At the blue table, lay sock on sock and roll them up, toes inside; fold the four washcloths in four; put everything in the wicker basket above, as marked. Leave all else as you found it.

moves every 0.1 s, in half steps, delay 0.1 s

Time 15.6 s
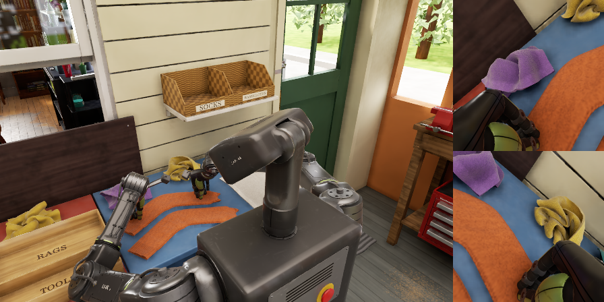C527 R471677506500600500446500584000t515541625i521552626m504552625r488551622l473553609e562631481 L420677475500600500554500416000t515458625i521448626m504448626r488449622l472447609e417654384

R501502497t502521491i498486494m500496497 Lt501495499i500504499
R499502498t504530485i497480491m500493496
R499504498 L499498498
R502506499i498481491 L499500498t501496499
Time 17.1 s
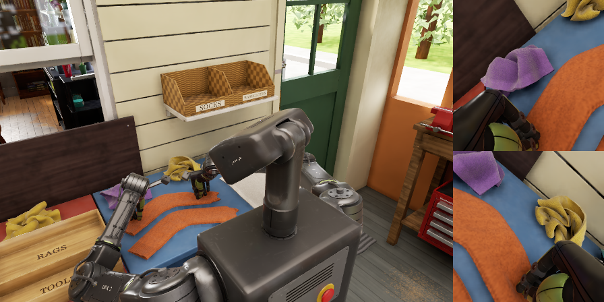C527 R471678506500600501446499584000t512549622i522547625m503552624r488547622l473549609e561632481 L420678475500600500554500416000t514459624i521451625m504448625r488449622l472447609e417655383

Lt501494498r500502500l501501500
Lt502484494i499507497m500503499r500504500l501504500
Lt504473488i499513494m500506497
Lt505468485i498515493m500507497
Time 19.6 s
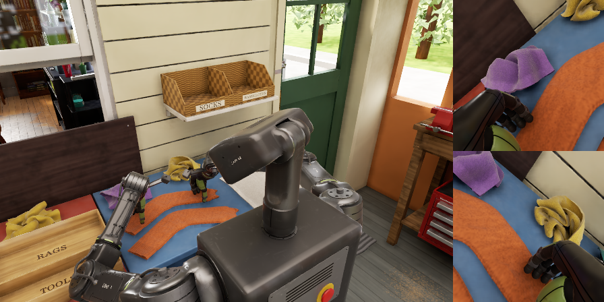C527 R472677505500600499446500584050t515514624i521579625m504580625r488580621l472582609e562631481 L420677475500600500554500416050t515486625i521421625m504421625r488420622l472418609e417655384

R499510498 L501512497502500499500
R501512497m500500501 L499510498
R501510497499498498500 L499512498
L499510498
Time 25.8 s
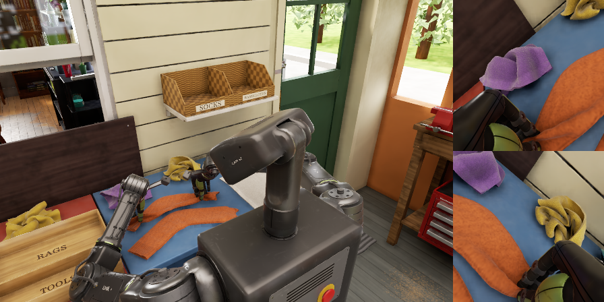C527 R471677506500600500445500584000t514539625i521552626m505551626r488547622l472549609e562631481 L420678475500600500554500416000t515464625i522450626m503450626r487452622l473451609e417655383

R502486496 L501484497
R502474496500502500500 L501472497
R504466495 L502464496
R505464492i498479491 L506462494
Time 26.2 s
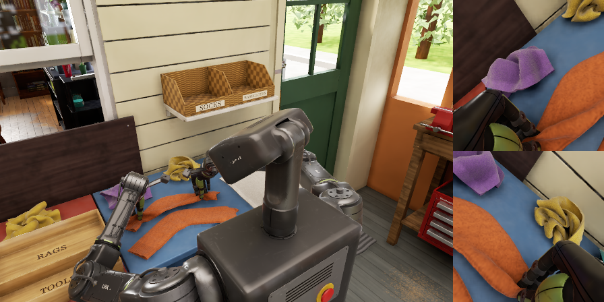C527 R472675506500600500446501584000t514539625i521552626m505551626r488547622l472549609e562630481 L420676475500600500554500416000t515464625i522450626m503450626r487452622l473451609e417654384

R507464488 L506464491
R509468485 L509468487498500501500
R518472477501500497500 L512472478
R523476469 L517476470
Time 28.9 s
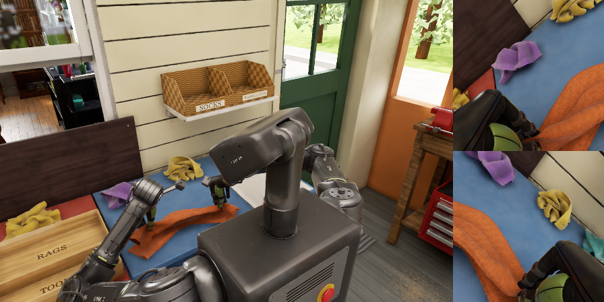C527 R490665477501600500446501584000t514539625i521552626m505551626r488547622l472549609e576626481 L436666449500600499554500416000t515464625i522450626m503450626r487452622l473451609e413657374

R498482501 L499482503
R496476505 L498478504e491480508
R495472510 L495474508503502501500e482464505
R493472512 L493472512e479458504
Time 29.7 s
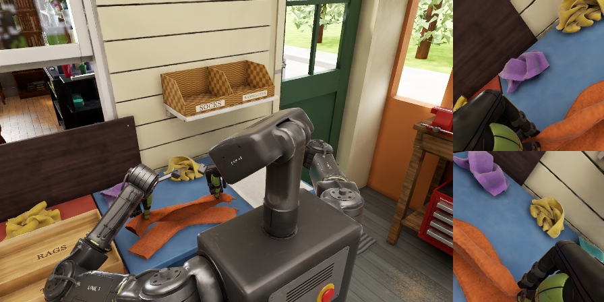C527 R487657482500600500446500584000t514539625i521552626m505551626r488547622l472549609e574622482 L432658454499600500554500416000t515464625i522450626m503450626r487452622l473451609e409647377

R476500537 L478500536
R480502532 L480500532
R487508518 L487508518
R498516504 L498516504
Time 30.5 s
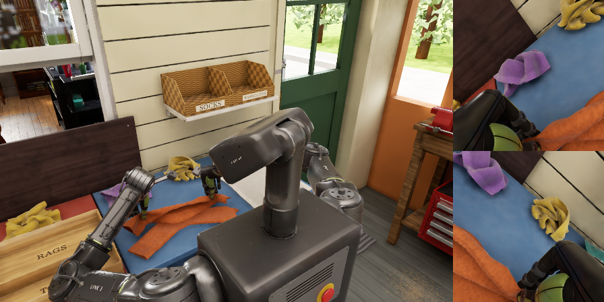C527 R483665489500600500446500584000t514539625i521552626m505551626r488547622l472549609e571625482 L428666461500600500554500416000t515464625i522450626m503450626r487452622l473451609e410648378

R514524474 L515524479
R518522472 L519520474
R521518470 L519518471
R521516470 L518516472
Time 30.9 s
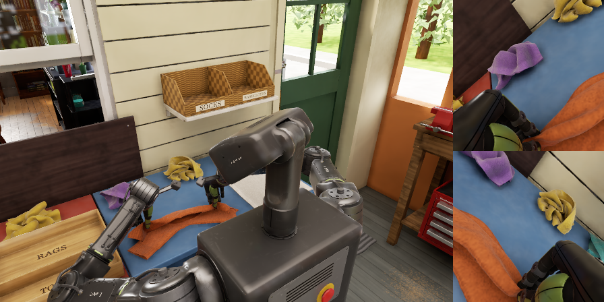C527 R486670484500600500446500584000t514539625i521552626m505551626r488547622l472549609e573628481 L432671456500600501554501416000t515464625i522450626m503450626r487452622l473451609e410652374

R517514470 L516514473
R514510474 L515512476
R513508480 L511508481
R511506484 L509506485
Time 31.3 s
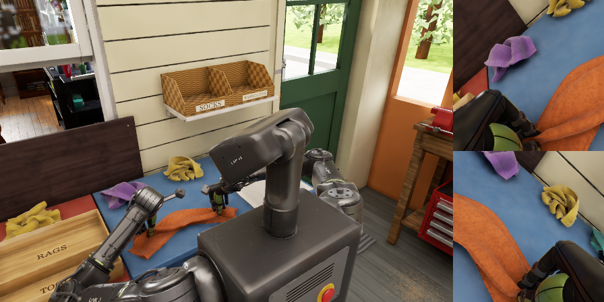C527 R490674478500600500446500584000t514539625i521552626m505551626r488547622l472549609e576630480 L435675451500600501554501416000t515464625i522450626m503450626r487452622l473451609e410656370

R509502487 L507504488
R506500491 L505500492
hold
L501498497
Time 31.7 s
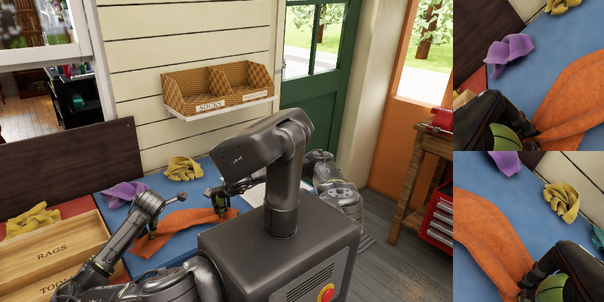C527 R491674476500600500446500584000t514539625i521552626m505551626r488547622l472549609e577631480 L436675449500600500554501416000t515464625i522450626m503450626r487452622l473451609e410656369

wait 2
Rt505535483i498480491 L502498499t504466484i497519491l500499500
R498498501t503522490i500492497m499499497r499508501l498507501 Lt503478491i498508496m501501498r499493501l498492501
R498500501t501496499i500511501m499511500r499524503l497517502 L503500501500498500500t501502498i500489500m501484500r499482501l497483502
R498500501t501480499i500525500m499523501r499531501l500528500 L504502500t500521500i500475500m501471502r500473500l500472500
R498500501498500501500t501473500i499525499m500525500r501521499 Lt500525501m501477500r500480500
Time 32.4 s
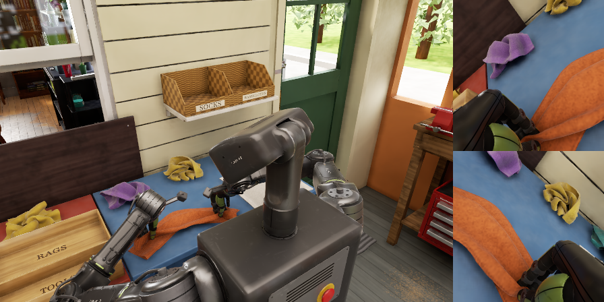C527 R491675476500600500446500584000t515541624i522555627m504555625r487557623l470557610e577631480 L436676449500600500554500416002t515462624i521446626m504444625r487444623l471443611e410656369

R498500501i499516498m500516499r501507498 Lt500518500i499482499r501491499
Rt500491500m500506499r501503498l501506499 L502498499t500506499i500493499m500497498r501494499l501494499
Ri500501500
Rl501502500
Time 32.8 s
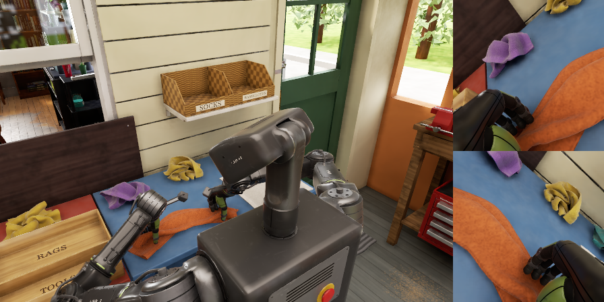C527 R490675477500600499446501584048t515515624i521578625m504579625r487577622l472579609e577631480 L437676449500600500554500416048t515485624i521422625m504422625r487425622l472421610e411657369

hold
Rt500501500
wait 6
R501482497 L500482500499500498500
R501466497 L500466500
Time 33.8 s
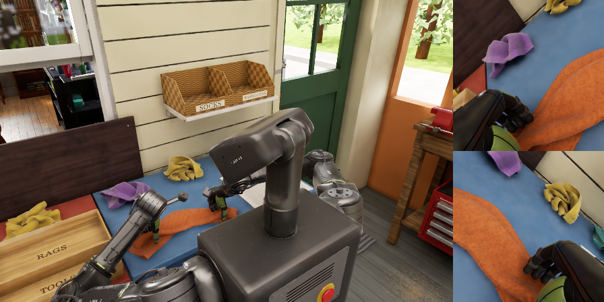C527 R490675477500600499446501584048t515515625i521578626m504579625r488579621l473581609e577631480 L437676449500600500554500416049t515485624i521421625m504422625r488421622l472419609e411657369

R501454497503498501500 L501452497e491474515
R501448494 L499446491
R500446488 L488442481
R499452484 L483446473e479464490
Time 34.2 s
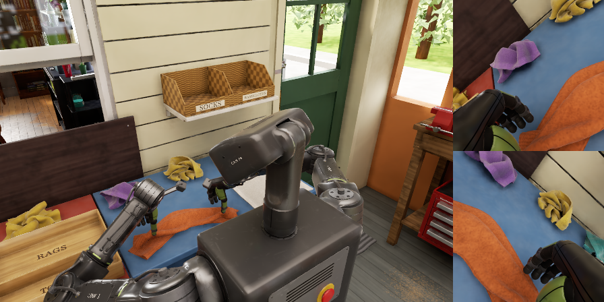C527 R490665476499600501445499584048t515515625i521578626m504579625r488579621l473581609e576627481 L436665448500600500554500416049t515485624i521421625m504422625r488421622l472419609e409652372

R501462483 L482458471e472456478
R502474485 L483470473e474458474
R501486490 L491484482e485476484
hold
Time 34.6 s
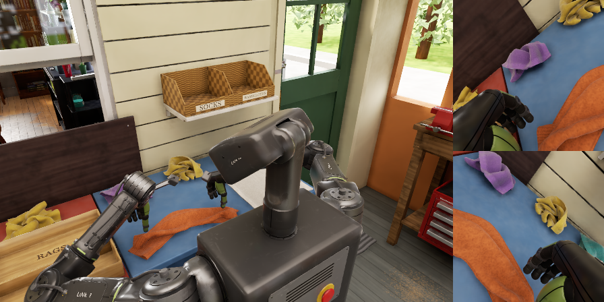C527 R490657473499600501445499584048t515515625i521578626m504579625r488579621l473581609e574623482 L432657443500600500554500416049t515485624i521421625m504422625r488421622l472419609e403643367

hold
R502498499
hold
R502500496499500498500
R500502493497500499500
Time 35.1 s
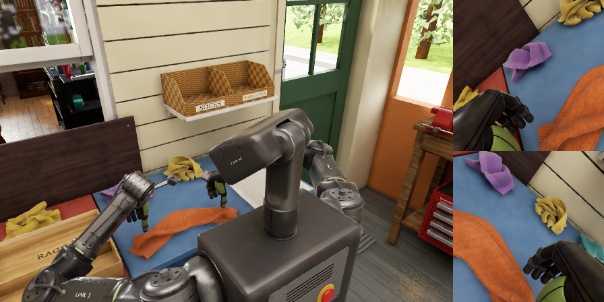C527 R490658473499600500445499584048t515515625i521578626m504579625r488579621l473581609e574623482 L432658443500600500554499416049t515485624i521421625m504422625r488421622l472419609e403643367

R500506488491500501500
R499508484487500501500
R500512478482500502500
R498514471478500502500
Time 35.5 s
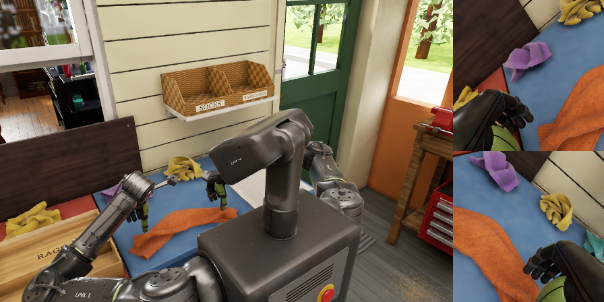C527 R490659470499600493445506583048t515515625i521578626m504579625r488579621l473581609e574624481 L432658443500600500554499416049t515485624i521421625m504422625r488421622l472419609e403643367

R499516465472500504500
R498516459467500504500
R497514454463502505500e508510497
R495510448458504505500
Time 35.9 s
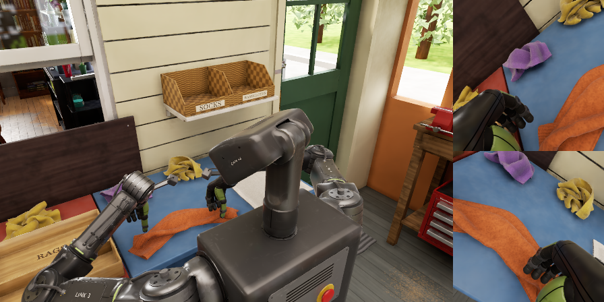C527 R489663462497596474445520581048t515515625i521578626m504579625r488579621l473581609e575628481 L432658443500600500554499416049t515485624i521421625m504422625r488421622l472419609e403643367

R497506443454504506500
R495500439449506506500
R493492438445508507500e510522494
R493482438442510506500e513516494
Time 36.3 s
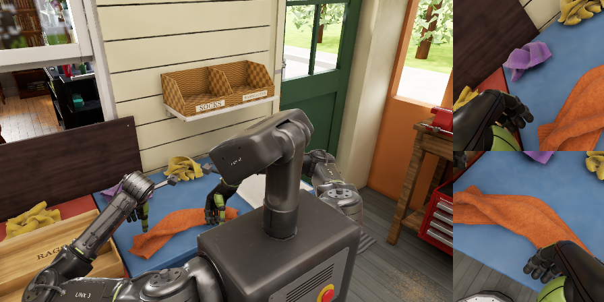C527 R488664449492582443446545571048t515515625i521578626m504579625r488579621l473581609e577632480 L432658443500600500554499416049t515485624i521421625m504422625r488421622l472419609e403643368

R493472440438512507500e516524492
R491462444432514505500e516526492
R487450454429518505500e518526491
R485438465425522505500e519528488
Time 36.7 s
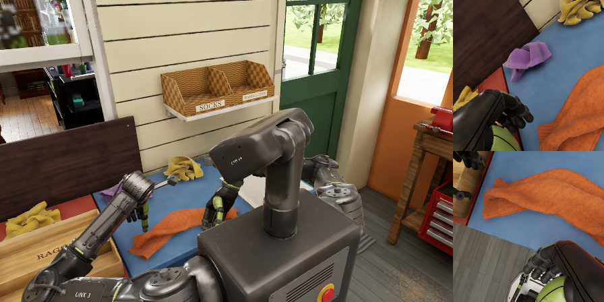C527 R486657435483546413448571548048t515515625i521578626m504579625r488579621l473581609e580636479 L432658443500600500554499416049t515485624i521421625m504422625r488421622l472419609e403643367

R484430479422524505500e520528487
R482424495420526501500e520528487
R481420515417528501500e522528486
R480420536415530500500e524528485
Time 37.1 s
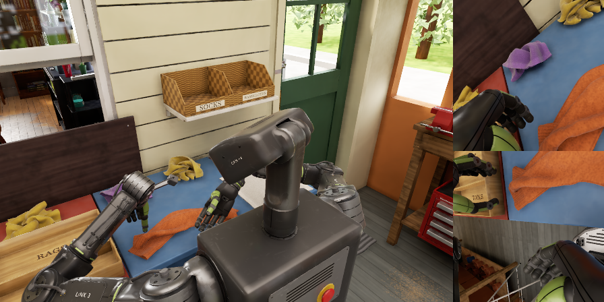C527 R480638430463483409452588504048t515515625i521578626m504579625r488579621l473581609e585644475 L432658443500600500554499416049t515485624i521421625m504422625r488421622l472419609e403642367

R485422555413530498500e524528482
R488426574411532498500e524526482
R493432590411532498500e526524481
R500444604410530496500e528524480
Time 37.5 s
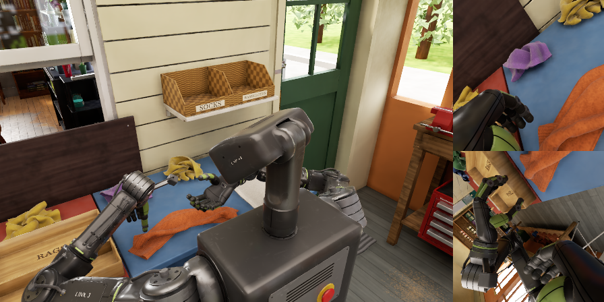C527 R476620446445435448449576460048t515515625i521578626m504579625r488579621l473581609e591649472 L432658443500600500554499416049t515485624i521421625m504422625r488421622l472419609e403643367

R507456614410528496500e523520480
R512472623411528495500e525520479
R519490626411526495500e525518479
R526510623410524493500e527516478
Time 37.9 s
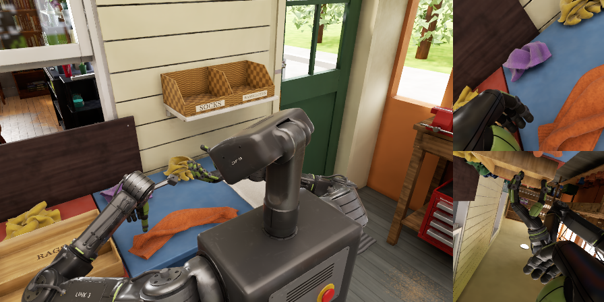C527 R477611470437422504440545433048t515515625i521578626m504579625r488579621l473581609e595652469 L432657443500600500554499416049t515485624i521421625m504422625r488421622l472419609e403642367

R530528618412522492500e527516478
R534542609413520494500e525514479
R539552598413518494500e525512479
R541554583416514494500e523512480
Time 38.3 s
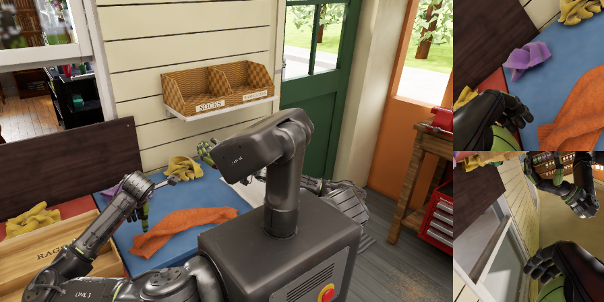C527 R484618499439448560430500429048t515515625i521578626m504579625r488579621l473581609e601654464 L432658443500600500554499416049t515485624i521421625m504422625r488421622l472419609e403642367

R543556567420512497500e522512479
R546558554424510496500
R553560542425508493500
R564566533424508492500e530506473
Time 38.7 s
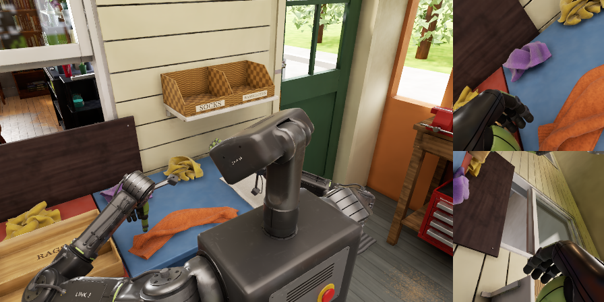C527 R493633516445496583423464447048t515515625i521578626m504579625r488579621l473581609e607656460 L432657443500600500554499416049t515485624i521421625m504422625r488421622l472419609e403642367

R572566520428508487500e533506470
R577564505433506484500e533502470
R576554492440502481500e534496471
R571544478446500482500e532492475
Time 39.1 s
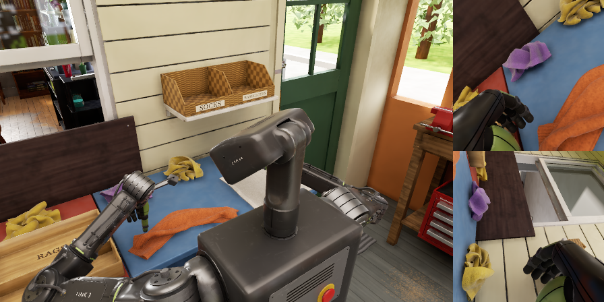C527 R509650521451546574417450476048t515515625i521578626m504579625r488579621l473581609e614656454 L432658443500600500554499416049t515485624i521421625m504422625r488421622l472419609e403642367

R566532465450496485500e530488476
R560522457453492485500e529486479
R557512452458490486500e526484481
R552504448462490489500e524484482
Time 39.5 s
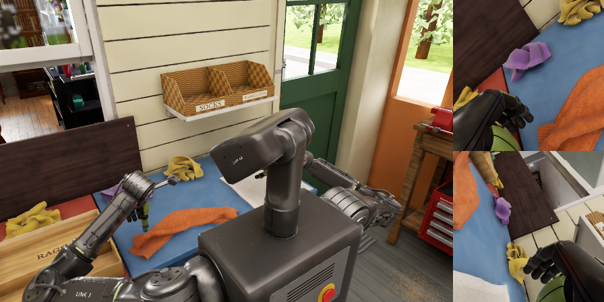C527 R526660513457578545411455493048t515515625i521578626m504579625r488579621l473581609e623653447 L432658443500600500554499416049t515485624i521421625m504422625r488421622l472419609e403643367

R544498446465488489500e522482486
R539494446469486489500e519482488
R537488450473486491500
R534486452477488493500
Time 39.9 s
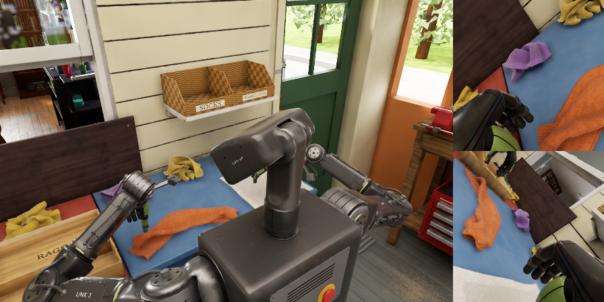C527 R536660500461590520408461496048t515515625i521578626m504579625r488579621l473581609e627650444 L432657443500600500554499416049t515485624i521421625m504422625r488421622l472419609e403642367

R530486457481488493500
R525486461484488494500
R519486467485490495500e511484498
R516488473488492496500e511484498
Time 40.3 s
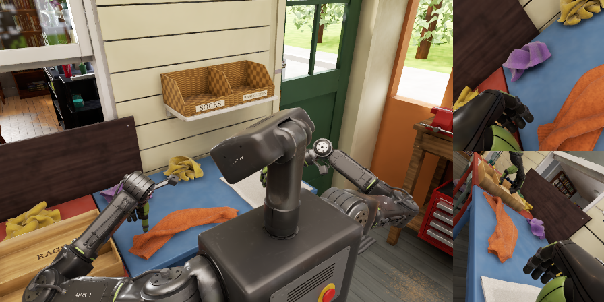C527 R542658492463593506407464493048t515515625i521578626m504579625r488579621l473581609e628648443 L433658443500600500554499416049t515485624i521421625m504422625r488421622l472419609e403642367

R515490479491492496500e506490498
R509492485e503494498
R504496491497498499500
R501496494499498498500
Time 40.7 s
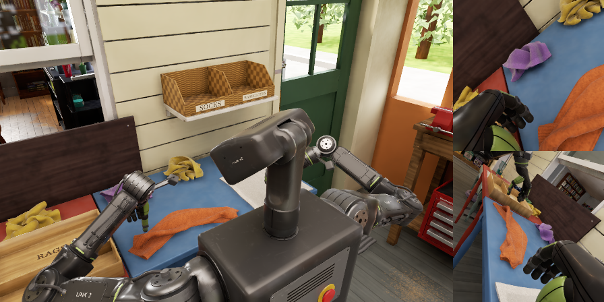C527 R545656487465594497407465491048t515515625i521578626m504579625r488579621l473581609e630646442 L432657443500600500554499416049t515485624i521421625m504422625r488421622l472419609e403643367

hold
R499498498
hold
hold
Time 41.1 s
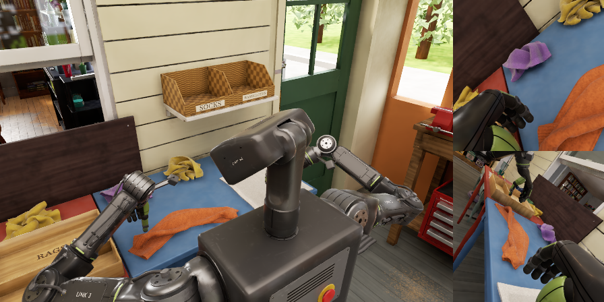C527 R545656486466594497407466490048t515515625i521578626m504579625r488579621l473581609e630646442 L432657443500600500554499416049t515485624i521421625m504422625r488421622l472419609e403643367

hold
R498498497
hold
hold
R499498498
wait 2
L500498500500502500500t500497500i500501500r500503500l500503500
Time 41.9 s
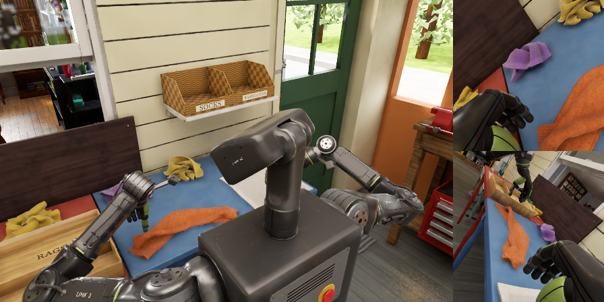C527 R545656486466594497407466490048t515515625i521578626m504579625r488579621l473581609e630646442 L432657443500600500554499416049t515485624i521421625m504422625r488421622l472419609e403643367

L503498501500504500500t501487499i500506500m500503500
L504498502500506500500t500496500i500502500m500501500
L505498504500508500500t501487498i500507499m500504499
L508496505500510500500t499504501i499500500m500501500
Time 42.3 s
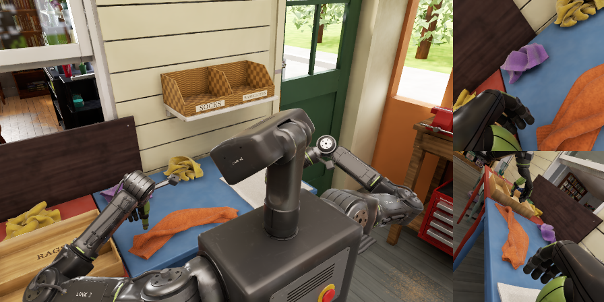C527 R545656486466594497407466490048t515515625i521578626m504579625r488579621l473581609e630646442 L433657443500600499551499414039t516478624i521425625m504423625r488424622l472422609e403643368

L510496505502514499500i500499501m500501501
L513496509502516499500
L513498509500518500500t500503500i500499500
L516498511500520500500
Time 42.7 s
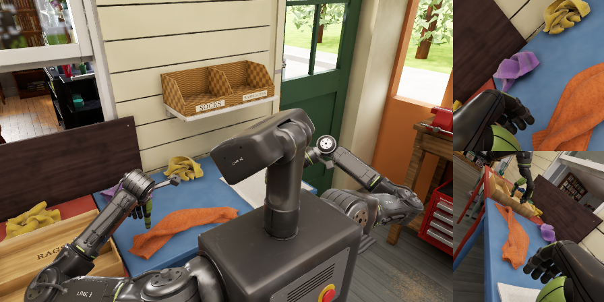C527 R545656486466594497407466490048t515515625i521578626m504579625r488579621l473581609e630646442 L436657446500600500540499408041t515481624i521425626m504425626r488424622l472422609e404643369

L519496511500522500500
L521496515500526500500
L522496517500528500500
L525498517502530499500
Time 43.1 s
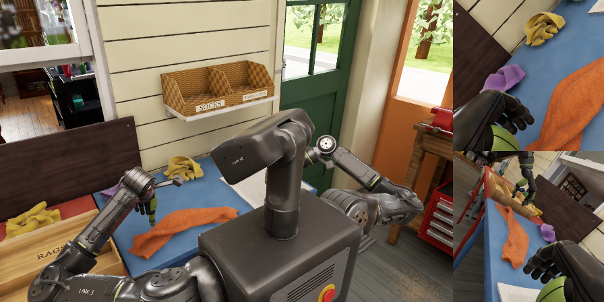C527 R545656486466594497407466490048t515515625i521578626m504579625r488579621l473581609e630646442 L440657449500600499525499403042t515481624i521425625m504425626r488424622l472422609e404643371

L528498518502530499500
L530498517500530500500
L528496518500530500500
L528496518502530499500
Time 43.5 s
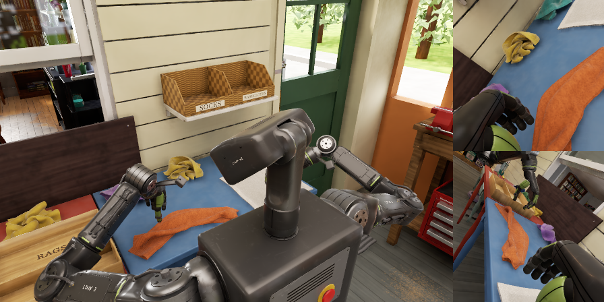C527 R545656486466594497407466490048t515515625i521578626m504579625r488579621l473581609e630646442 L447656453500600499502499400042t515481624i521425625m504425626r488424622l472422609e406643374

L528498518502530499500
L530498517502530499500
L531498518501530502500
L531498518501530502500
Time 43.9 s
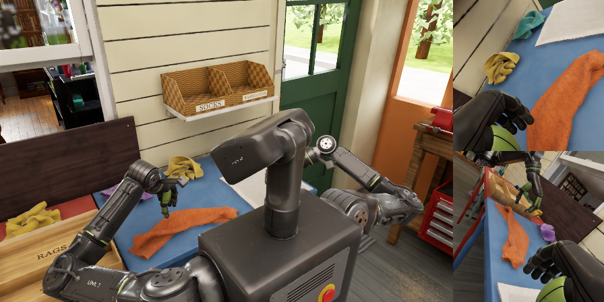C527 R545656486466594497407466490048t515515625i521578626m504579625r488579621l473581609e630646442 L453656458500600500479500402042t515481624i521425625m504425626r488424622l472422609e408643378

L532498517500530500500
L532498517502530499500
L530498517502528499500
L517498508500518500500
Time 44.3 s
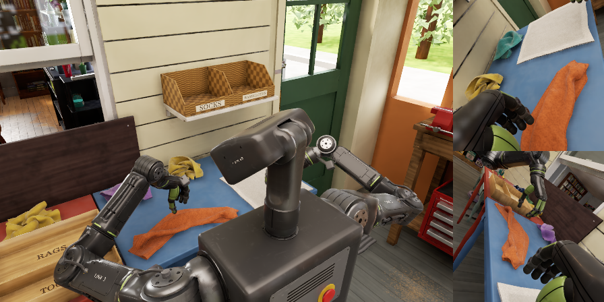C527 R545656486466594497407466490048t515515625i521578626m504579625r488579621l473581609e630646442 L460656462500600500457500410042t515481624i521425625m504425626r488424622l472422609e411643384

L506498501
hold
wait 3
L498498497
hold
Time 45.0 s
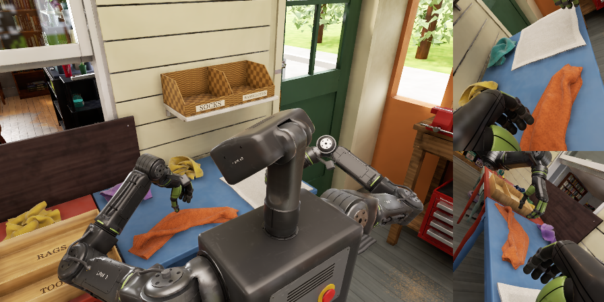C527 R545656486466594497407466490048t515515625i521578626m504579625r488579621l473581609e630646442 L462656463500600500452500412042t515481624i521425625m504425626r488424622l472422609e413642386

hold
hold
L516498506500512500500
L534500516500526500500
L543500520500532500500
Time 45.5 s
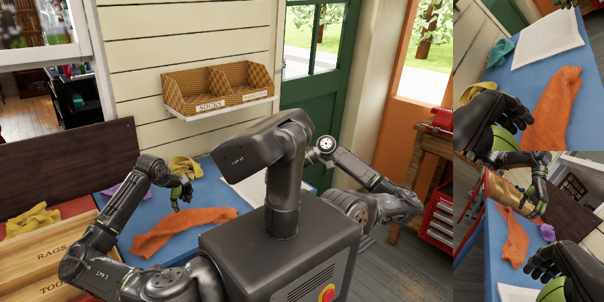C527 R545656486466594497407466490048t515515625i521578626m504579625r488579621l473581609e630646442 L463656464500600500449500414042t515481624i521425625m504425626r488424622l472422609e413642387

L545500519500530500500
L548500517502530499500
L550502515502530499500
L550504515500530500500
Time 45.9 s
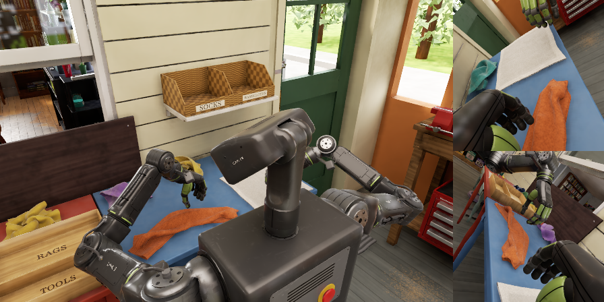C527 R545656486466594497407466490048t515515625i521578626m504579625r488579621l473581609e630646442 L473657468500600500431500428042t515481624i521425625m504425626r488424622l472422609e420642395

L550504515500530500500
L549504514500530500500
L549506514500530500500
L548508512502530499500
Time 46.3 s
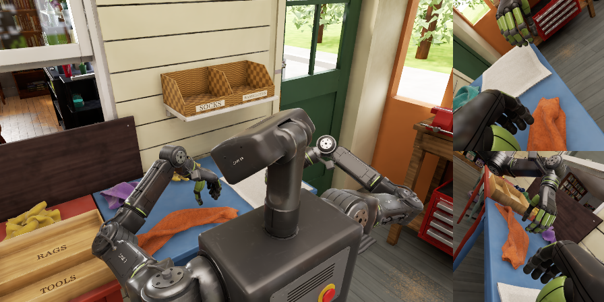C527 R545656486466594497407466490048t515515625i521578626m504579625r488579621l473581609e630646442 L485658473500600499414500448042t515481624i521425625m504425626r488424622l472422609e430640405

L545508511502530499500
L540508510500530500500e537482528
L537510510500530500500e534476528
L533510510502530499500e531476523
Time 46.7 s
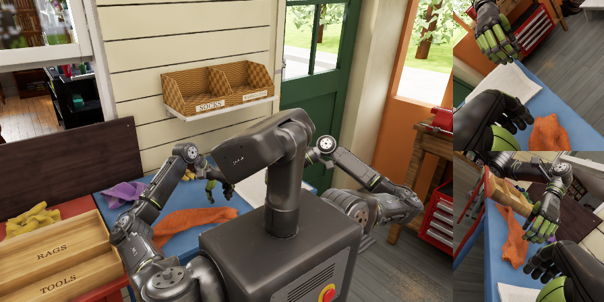C527 R545656486466594497407466490048t515515625i521578626m504579625r488579621l473581609e630645442 L494660475500600500406500467042t515481624i521425625m504425626r488424622l472422609e436638410

L526512507502528499500e528474522
L519512507501522502500e525476517
L513516506501514502500e522490512
L509524504500508500500e514496508
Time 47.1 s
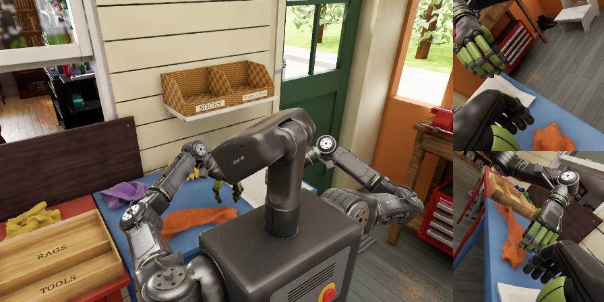C527 R545656486466594497407466490048t515515625i521578626m504579625r488579621l473581609e630645442 L500664478500600500401500487042t515481624i521425625m504425626r488424622l472422609e442633414

L507534503e506500501
L504536502e499498498
L503536501e499500498
L503530501e502502499
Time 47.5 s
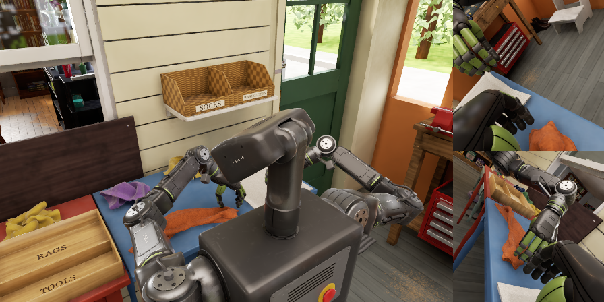C527 R545656486466594497407466490048t515515625i521578626m504579625r488579621l473581609e630646442 L502671479500600499400500490042t515481624i521425625m504425626r488424622l472422609e444633415

L502524499e499498498
L502516499e500494500
L499508498e500496500
L501502497
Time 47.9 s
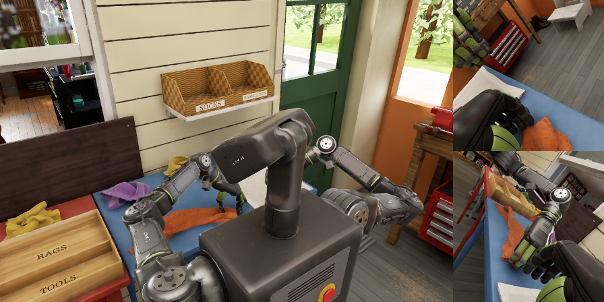C527 R545656486466594497407466490048t515515625i521578626m504579625r488579621l473581609e630646442 L502677480500600499400500490042t515481624i521425625m504425626r488424622l472422609e443632415

L501500497502500499500
hold
hold
hold
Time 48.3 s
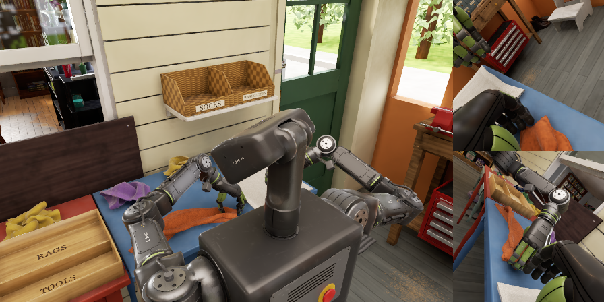C527 R545656486466594497407466490048t515515625i521578626m504579625r488579621l473581609e630646442 L503677480500600500400500490042t515482624i521425625m504425626r488424622l472422609e443633415

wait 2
L499500498
L499502498
L501504497
L501504497
hold
